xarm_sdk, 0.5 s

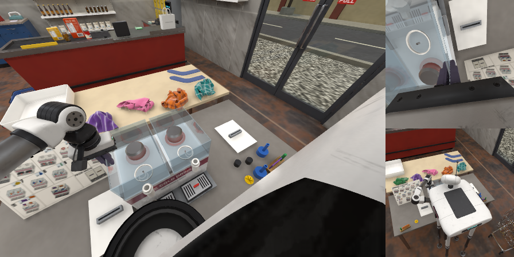R 585 111 310, -1 0 -100, 0 100 0, 4. Base. Camera 238 -40 743, 57 -34 -75, -51 -86 0
arm.set_servo_cartesian([585.3, 111.1, 310.2, 179.9, -0.5, -180.0])
arm.set_gripper_position(30)
base.move(0.0, 0.0, 0.0)

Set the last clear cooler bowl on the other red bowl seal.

arm.set_servo_cartesian([584.6, 110.3, 304.5, 181.0, -0.6, -179.9])
arm.set_gripper_position(0)
